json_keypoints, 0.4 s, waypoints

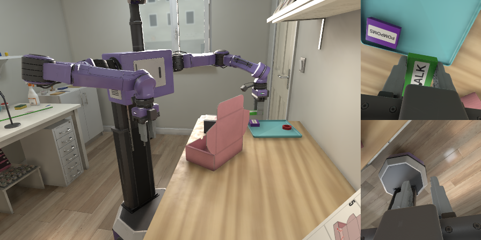R 385 -248 967, 0 0 -100, 1 -100 0, 32. L 544 371 937, 0 0 -100, 68 -73 0, 45. Base. Camera 1029 -730 1305, -66 68 -33, 73 68 -5
{"right": {"points": [385.4, -248.0, 1087.3, 385.0, -222.0, 967.3, 385.5, -274.2, 967.3]}, "left": {"points": [544.6, 370.6, 1057.5, 566.5, 347.6, 937.4, 522.5, 394.7, 937.6]}, "base": [0.0, 0.0, 0.000]}

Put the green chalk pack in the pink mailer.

{"right": {"points": [385.4, -248.3, 1087.5, 385.1, -222.2, 967.5, 385.6, -274.4, 967.5]}, "left": {"points": [500.1, 201.2, 1080.8, 527.4, 188.4, 960.8, 472.9, 214.9, 960.9]}, "base": [-0.1, 0.0, 0.000]}
